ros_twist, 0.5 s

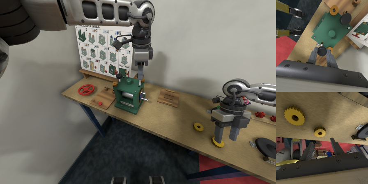R 255 -358 898, -50 -5 -87, 11 -99 0, 55. L 476 -16 1058, 0 0 -100, 100 2 0, 28. Base. Camera 122 -1 1292, 72 -1 -70, -1 -100 0

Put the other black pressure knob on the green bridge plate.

right_twist: {linear: {x: 0.000, y: 0.000, z: 0.000}, angular: {x: 0.00, y: 0.00, z: 0.00}}
right_gripper: {position: 0.055}
left_twist: {linear: {x: 0.000, y: 0.007, z: -0.049}, angular: {x: 0.00, y: 0.00, z: 0.00}}
left_gripper: {position: 0.018}
cmd_vel: {linear: {x: 0.000, y: 0.000}, angular: {z: 0.000}}
